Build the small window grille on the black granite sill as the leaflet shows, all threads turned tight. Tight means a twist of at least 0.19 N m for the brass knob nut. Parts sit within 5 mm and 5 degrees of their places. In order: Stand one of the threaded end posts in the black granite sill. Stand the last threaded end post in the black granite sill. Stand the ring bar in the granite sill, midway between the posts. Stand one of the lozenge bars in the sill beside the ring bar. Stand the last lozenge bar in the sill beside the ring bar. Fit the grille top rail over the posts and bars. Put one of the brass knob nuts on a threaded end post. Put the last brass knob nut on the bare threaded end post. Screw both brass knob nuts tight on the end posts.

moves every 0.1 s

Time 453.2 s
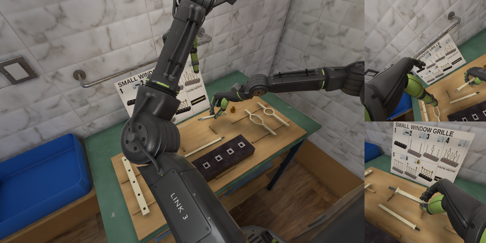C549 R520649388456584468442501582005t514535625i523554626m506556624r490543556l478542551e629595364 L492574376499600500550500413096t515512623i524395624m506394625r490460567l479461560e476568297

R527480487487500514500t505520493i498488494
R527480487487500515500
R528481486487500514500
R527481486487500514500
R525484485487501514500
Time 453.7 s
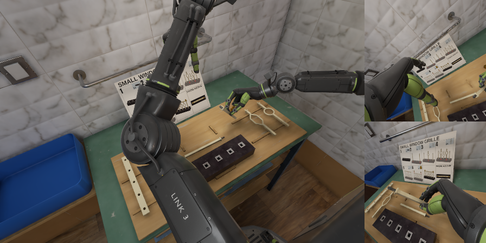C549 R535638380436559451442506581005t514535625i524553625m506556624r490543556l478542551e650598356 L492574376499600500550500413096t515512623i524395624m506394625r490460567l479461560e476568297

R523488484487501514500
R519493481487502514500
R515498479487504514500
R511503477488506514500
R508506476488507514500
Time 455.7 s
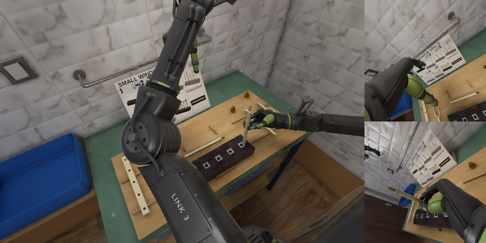C549 R548639360412502452453515587005t514535625i524553626m506556624r490543556l478542551e668623330 L492574376499600500550500413096t515512623i524395624m506394625r490460567l479461560e476568297

hold
hold
R499500498500500501500e497508495
R499501498500500502500e496513492
R498504498501500503500e494516491
R498506498501500503500i497488495e493517491
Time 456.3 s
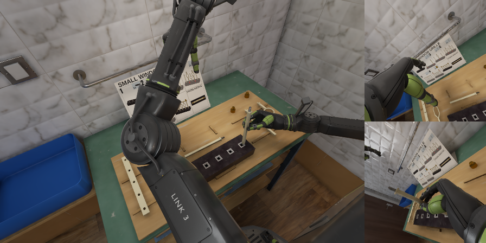C549 R547640360412500452452513587005t514535625i524553626m506556624r490543556l478542551e667628327 L492574376499600500550500413096t515512623i524395624m506394625r490460567l479461560e476568297

R498507497501500502500e493516491
R498507498500500502500e494514492
R499504498e495510494
R500502499500500500500e497506496
R500500499
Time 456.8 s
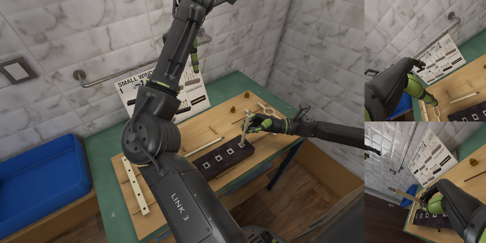C549 R547644360412498452452511587005t513535625i524553626m506555624r490543556l478542551e664634323 L492574376499600500550500413096t515512623i524395624m506394625r490460567l479461560e476568297

hold
hold
R499500498
R499502498
R500507498501499500500e494509494
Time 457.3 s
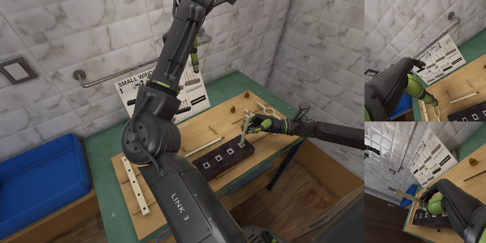C549 R546645360412498452452511587005t513535625i524553626m506555624r490543556l478542551e664635323 L492574376499600500550500413096t515512623i524395624m506394625r490460567l479461560e476568297

R500510499e492513491
R500512499e493511493
R499512499
R499509499
R500505498
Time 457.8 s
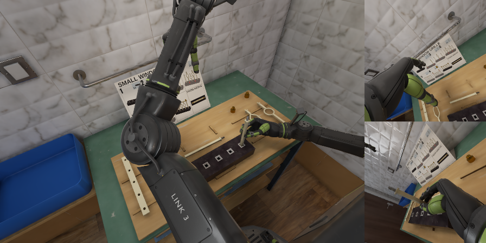C549 R546651360413498451451511586005t513535625i524553626m506555624r490543556l478542551e661640319 L492574376499600500550500413096t515512623i524395624m506394625r490460567l479461560e476568297

R500502499
Ri497487494
hold
hold
R500500499t503511497i498494498m500496498
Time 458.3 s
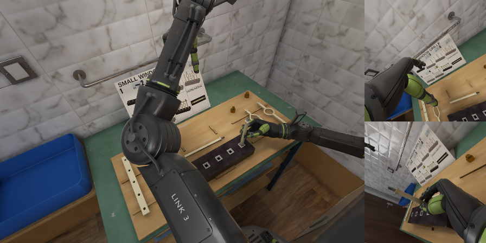C549 R546652360413498451451511586005t514534626i524553625m506555623r490543556l478542551e660641318 L492574376499600500550500413096t515512623i524395624m506394625r490460567l479461560e476568297

R501500499t500501500i500501500m500501500
Rt500498500i500503500m500503500
Rt500496500i500504500m500504500
Rt500491499i501512500m500511501r500499502l500499501
Rt501492499i500513500m500511501r500498506l500500503
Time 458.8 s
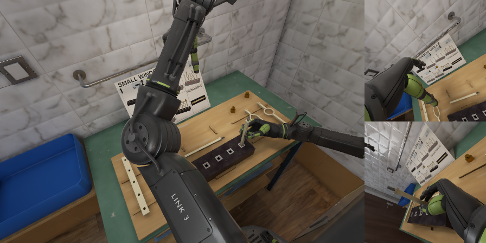C549 R547652360413498451451511587015t514529626i524558626m506560624r490543556l478542551e660641318 L492574376499600500550500413096t515512623i524395624m506394625r490460567l479461560e476568297

Rt501495499i500509500m500506501r500499504l500499503
Rt501500499m500502501r501497504l501498506
Rr500498504
Rr500499505l500500503
Rl500500502
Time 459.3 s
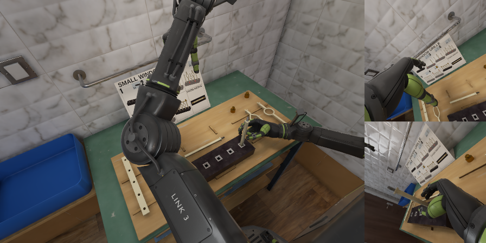C549 R547652360413498451451511586027t515526624i524567625m506567625r490540564l478539558e660641318 L492574376499600500550500413096t515512623i524395624m506394625r490460567l479461560e476568297

hold
hold
hold
Rl501500501
hold
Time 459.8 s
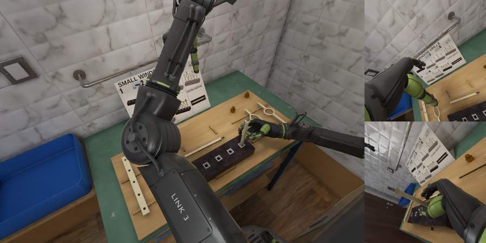C549 R547652360413498451451511586027t515526624i524567625m506567625r490540566l478539559e660641318 L492574376499600500550500413096t515512623i524395624m506394625r490460567l479461560e476568297

hold
hold
hold
hold
hold
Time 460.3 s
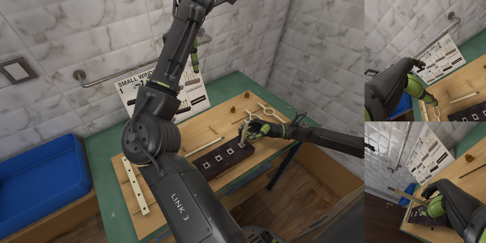C549 R547652360413498451451511586027t515526624i524567625m506567625r490540566l479539560e660641318 L492574376499600500550500413096t515512623i524395624m506394625r490460567l479461560e476568297

hold
hold
R503498501 L500506497t500490501i500514501m500511500e496501498
R507498503 L502515496t500488501i500515501m500512500e491503495
R512498506501499500500 L503527495t500487501i500513500m500512500e485505490
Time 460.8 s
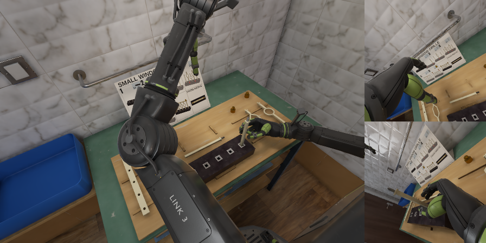C549 R548652361413498451451511586027t515526624i524567625m506567625r490540566l479539560e661640318 L492577375499600500550500413085t515504624i524406626m506402625r490460567l479461560e474568296

R516498509503498500500i500501500 L505537494t500488500i500511500m500512500e482508488
R519499513507494499500 L506546492500501500500t500487500i500512500m500512500e482518489
R520500515511490497500 L507551491t500488500i500512500m500512500e486528494
R519500517515487496500 L507554492500501499500t500488500i500512500m500512500e488532494
R518500518518484496500 L508553492t500489500i500512500m500512500
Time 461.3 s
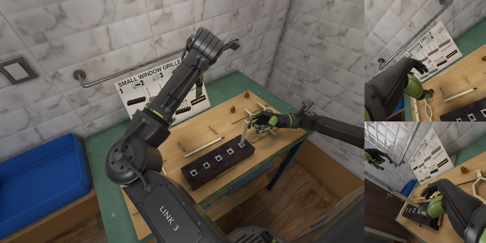C549 R559652368421510440439499580027t515526624i524568626m506567625r490540566l479539560e661637323 L496603372499600501548501412050t515486624i524424625m506420625r490460567l479461560e465579291

R517501517520483496500 L507553491t500490500i500507500m500512500
R517500517521483496500 L508551491500501500500t500491500i500506500m500505500
R517500516521482495500 L507553491500501500500t500497500m500505500
R516500516520482495500 L507552491t500497500m500504500e498527494
R516500515520482496500 L507552492500501499500t500497499i500503499m500503499r500500499e499527493
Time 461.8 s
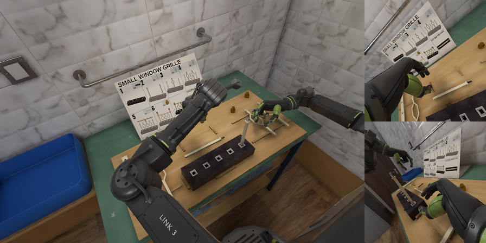C549 R569655378445541427416480551027t515526624i524568626m506567625r490540566l479539560e652632338 L500633368500600500547501412028t515476625i524433626m506432626r490460567l479461560e463596288

R516500515520482496500 L507552492t501484496i499508498m500507497r500500497l500500498e501529493
R516501515521482495500 L507552492501501500500t500495499i499503499m500503499r500500499l501500500e503528494
R517501515521483495500 L507549492t501489497i499505499m500506498r500500498l500500498e504525495
R517500514520483495500 L505542494t499507502i501495501m500497502r500500501l500500501
R516501513520482495500 L503533495r500500501l500500501
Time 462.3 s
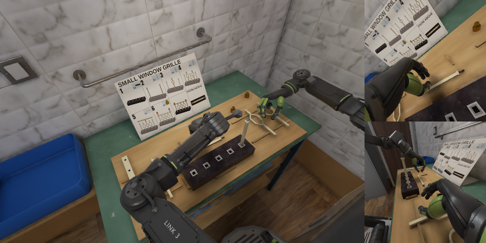C549 R579657387471569433405475516027t515526624i524568626m506567625r490540566l479539560e642624350 L504658365500600501546501411011t516465622i523439624m506438623r490460565l479461558e464610284

R516501514521482496500 L502522497i501495501
R517501514521483496500 L500513498
R517501513521483495500
R517502512520483495500
R516503512519483496500
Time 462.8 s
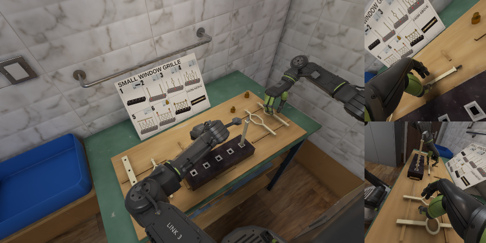C549 R590659397498593462405486471027t515526624i524568626m506567625r490540566l479539560e637616356 L505667364500600501546501411024t515473624i524434625m506434625r490460566l479461560e465614283

R515505511518485496500 L500499499
R512508508514488497500
R509511505510491498500
R504511502506495499500
R501508499
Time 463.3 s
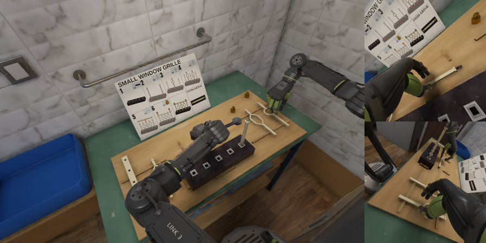C549 R597665403508599485413499451027t515526624i524568626m506567625r490540566l479539560e638615356 L505667364500600501546501411024t515473624i524434625m506434625r490460566l479461560e465614284

R499504498
hold
hold
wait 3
L499498498
hold
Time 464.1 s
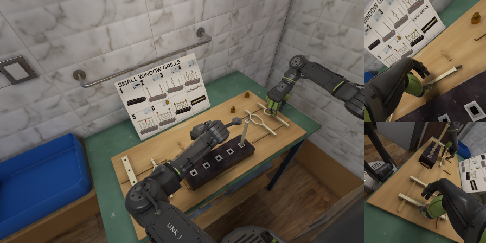C549 R597666403508599485413499451027t515526624i524568626m506567625r490540566l479539560e638615356 L505667364500600501546501411024t515473624i524434625m506434625r490460566l479461560e465614283

L499498498
hold
hold
L501502499
L502506499500501499500
L502510499
